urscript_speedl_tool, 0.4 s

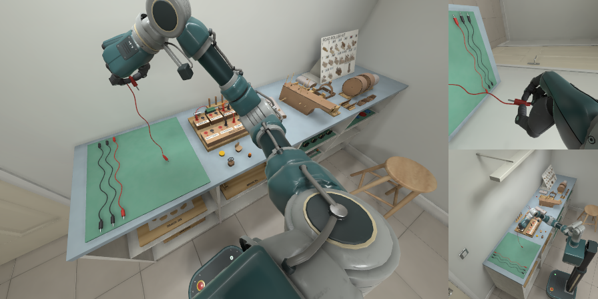R -264 212 416, -45 71 54, -77 0 -64, 1, tips 18 35 106, 19 56 108, 7 44 65, -10 42 57, -21 41 52. Base. Head -36 52. Camera 1397, 0 79 62, 100 0 0

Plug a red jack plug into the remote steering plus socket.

speedl(in_tool([-0.050, 0.006, -0.086, 0.04, 0.14, 0.06]), a=5)
rq_move(255)
set_thumb([0.000, 0.000, 0.000])
set_index([0.000, 0.000, 0.000])
set_middle([0.000, 0.000, 0.000])
set_ring([0.000, 0.000, 0.000])
set_little([0.000, 0.000, 0.000])
set_base([0.000, 0.000, 0.000])
set_head([0.00, 0.00])
